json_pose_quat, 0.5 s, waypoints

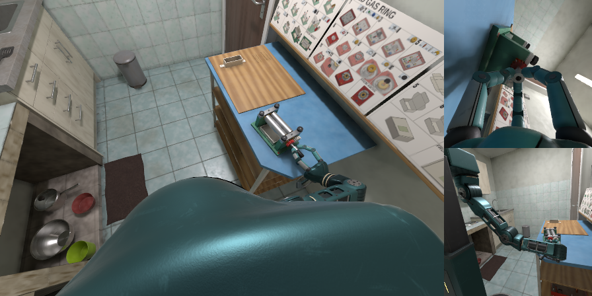R 291 -440 79, 98 20 -2, 2 0 100, 15, tips 0 -15 151, 14 8 151, -14 8 151. Base. Camera 91 -22 712, 45 -16 -88, -34 -94 0
{"arm": {"position": [0.291, -0.440, 0.079], "rotation": [0.442, 0.452, 0.553, 0.542], "gripper": 0.015, "thumb": [0.000, -0.015, 0.151], "index": [0.014, 0.008, 0.151], "middle": [-0.014, 0.008, 0.151]}, "base": [0.000, 0.000, 0.000]}

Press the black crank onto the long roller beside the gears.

{"arm": {"position": [0.297, -0.439, 0.079], "rotation": [0.444, 0.453, 0.549, 0.545], "gripper": 0.001, "thumb": [0.001, 0.003, 0.141], "index": [-0.011, -0.008, 0.133], "middle": [0.010, -0.003, 0.136]}, "base": [-0.001, 0.000, 0.000]}
